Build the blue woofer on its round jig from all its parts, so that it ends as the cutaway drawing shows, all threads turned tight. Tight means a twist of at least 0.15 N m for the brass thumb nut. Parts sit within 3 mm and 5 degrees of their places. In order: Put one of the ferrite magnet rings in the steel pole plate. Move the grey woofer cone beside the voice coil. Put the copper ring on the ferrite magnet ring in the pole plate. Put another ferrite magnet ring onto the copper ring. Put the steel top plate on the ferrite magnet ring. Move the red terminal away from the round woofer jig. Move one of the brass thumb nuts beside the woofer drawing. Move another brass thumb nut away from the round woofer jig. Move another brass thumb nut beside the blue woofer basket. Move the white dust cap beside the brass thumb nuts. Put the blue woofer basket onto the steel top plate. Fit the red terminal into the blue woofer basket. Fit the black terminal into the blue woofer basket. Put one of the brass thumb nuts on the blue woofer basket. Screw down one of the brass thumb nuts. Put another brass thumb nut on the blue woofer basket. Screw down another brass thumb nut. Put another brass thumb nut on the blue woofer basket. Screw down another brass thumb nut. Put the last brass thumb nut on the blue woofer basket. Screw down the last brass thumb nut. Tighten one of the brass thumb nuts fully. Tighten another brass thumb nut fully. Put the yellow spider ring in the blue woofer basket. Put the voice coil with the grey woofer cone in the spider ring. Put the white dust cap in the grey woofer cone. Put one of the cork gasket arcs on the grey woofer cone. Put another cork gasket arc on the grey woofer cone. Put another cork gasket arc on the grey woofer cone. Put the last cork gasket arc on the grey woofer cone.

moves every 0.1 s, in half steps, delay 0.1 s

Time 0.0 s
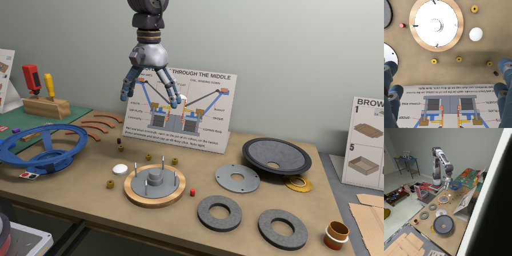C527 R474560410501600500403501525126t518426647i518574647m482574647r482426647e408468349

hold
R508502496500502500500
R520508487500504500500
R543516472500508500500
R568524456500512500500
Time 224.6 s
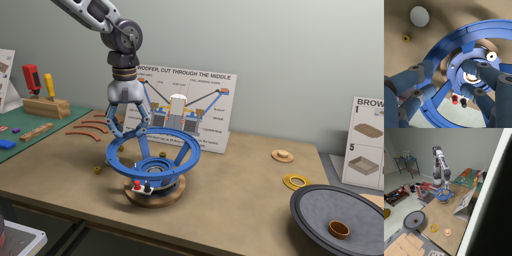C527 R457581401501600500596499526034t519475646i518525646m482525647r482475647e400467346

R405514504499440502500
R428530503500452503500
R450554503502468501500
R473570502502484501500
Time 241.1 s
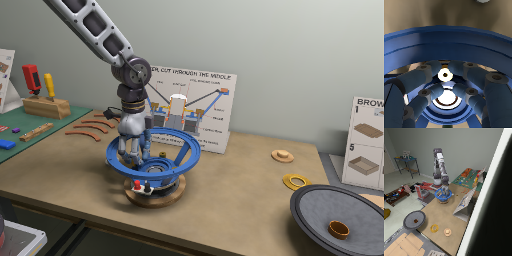C527 R464601395500600500525500597007t518486647i518508645m482514646r482486646e413471354

R540500483t501500500i500504502
R546502499t500499500i500500501
R524504515
R486502525i500496499
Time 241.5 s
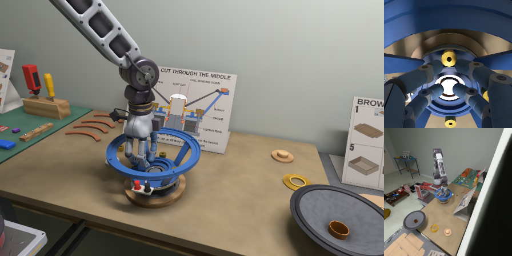C527 R470600394500600500525500597013t519486646i518516647m482514646r482486646e415472354

R460500520t500501500i500499499
R459502502t501505499
R478502483t501507498
R512500474
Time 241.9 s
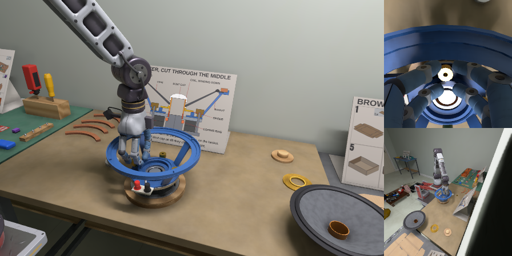C527 R464601395500600500525500597012t518485647i518514646m482514646r482486646e413471354

R542500481t500501500
R544502501t500499501i500498500
R522504517i500494499
R486502525
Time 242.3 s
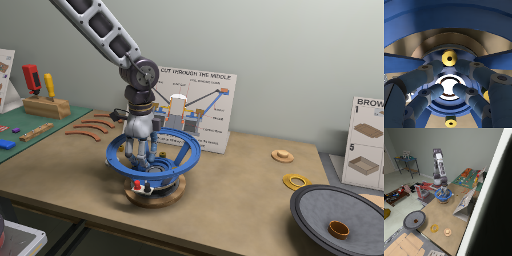C527 R470601394500600500525500597013t518486647i518516647m482514646r482486646e415472354

R458500519i500499500
R458502503t501505498
R479502484t501508497
R514500475t500503499
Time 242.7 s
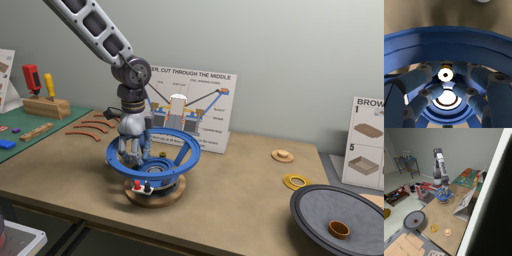C527 R464601395500600500525500597012t518485647i518514646m482514646r482486646e413471354

R542498481t500500501
R543500500
R521502516t500499500i500493498
R485502526
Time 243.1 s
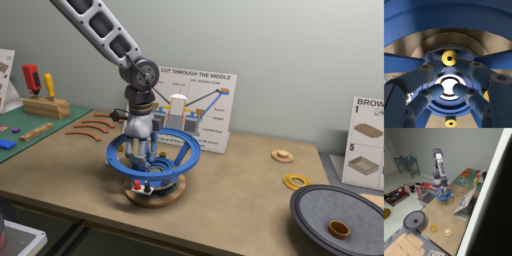C527 R470601394500600500525500597014t518486647i518516647m482514646r482486646e415472354

R460500520i500499500
R459500502t501505498
R478502483t501508498
R512500474t500503499
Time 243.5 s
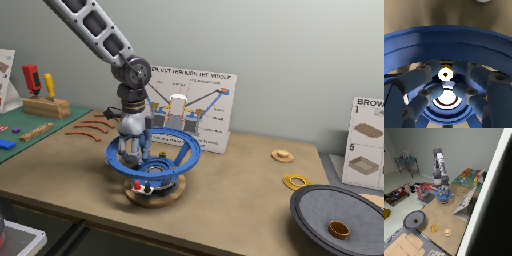C527 R464600395500600500525500597013t519485646i518514647m482514646r482486646e413471354

R542500481t500500501
R543500500t500499500
R522504517t500499500i500494499
R486502525
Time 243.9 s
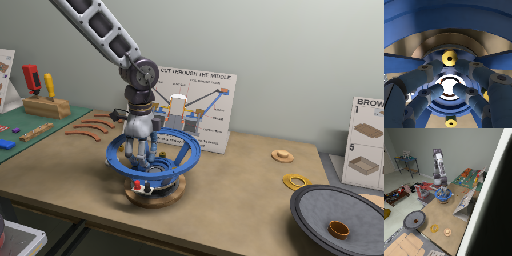C527 R470600394500600500525500597013t519486646i518516647m482514646r482486646e415472354

R460500520i500499499
R458502503
R478504483t501505499i500501500
R513502472t500502500
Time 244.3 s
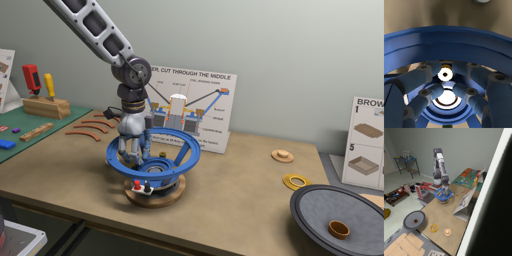C527 R464601396500600500525500597012t518485646i518513646m482514646r482486646e413471354

R542500481
R542500501t500499500i500498500
R521504518i500494499
R486502525
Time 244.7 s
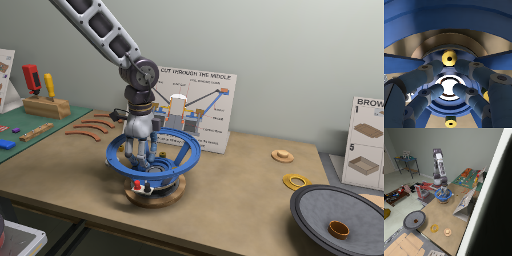C527 R470600394500600500525500597013t519486646i518516647m482514646r482486646e415472354

R460500520t500501500i500499500
R459502502t500505499
R479504482
R511500476t500502500
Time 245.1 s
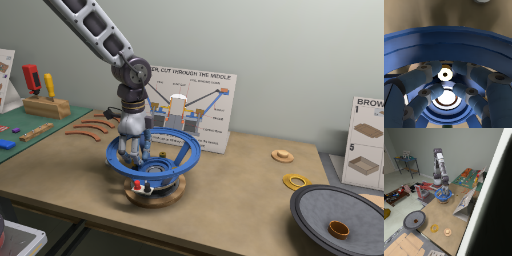C527 R464601395500600500525500597012t518486647i518514647m482514646r482486646e413471355

R535498486
R535500494t500499500
R516504495t500499500
Ri500496499
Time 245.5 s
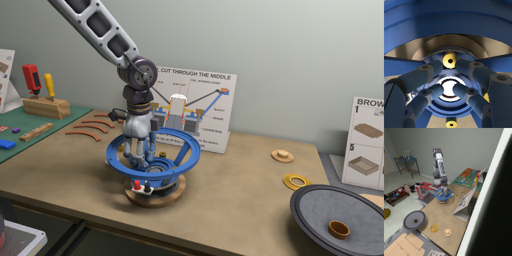C527 R469600393500600500525500597014t518486647i518517647m482514646r482486646e415471353

Ri500495499
hold
Ri500495499
Ri500495499
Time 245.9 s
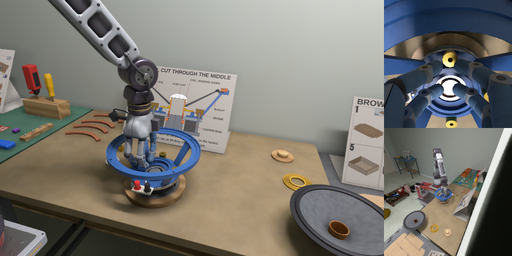C527 R469600393500600500525500597014t518486647i518516647m482514646r482486646e415471353

R503502502i500495499
R508502513i500494499
R500502520
R472502521i500498499
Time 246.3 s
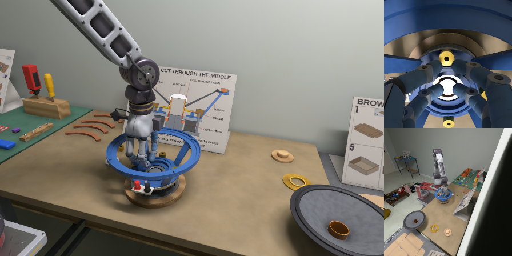C527 R470601395500600500525500597011t518485647i518511646m482514646r482486646e416472354

R457500510i500502500
R466504492t501504499i500503501
R495504476t501502500i500503501
R528500476t500501500
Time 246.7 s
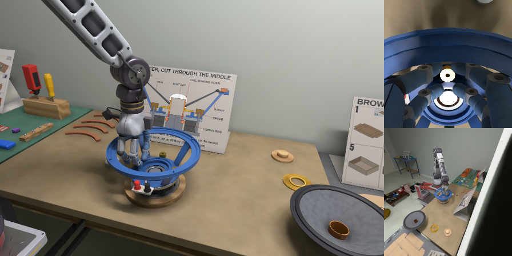C527 R464601395500600500525500597010t518486646i518512646m482514646r482486646e413471354

R544500491i500501500
R536502509t500499500i500496499
R506504522
R470500523
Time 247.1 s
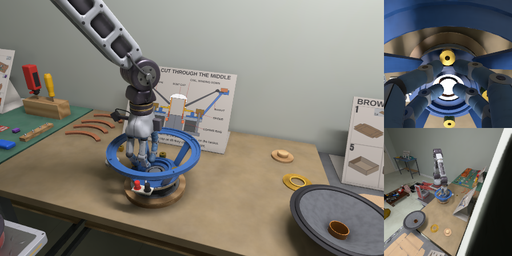C527 R470601394500600500525500597013t518485647i518515647m482514646r482486646e416472354

R456500512
R464504491t501503500
R495504476
R531500476
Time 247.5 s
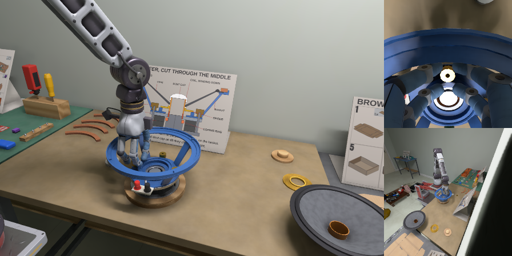C527 R464601394500600500525500597012t519486647i518514646m482514646r482486646e413471354

R544500491
R536502509
R503504522i500496500
R469500524i500499500
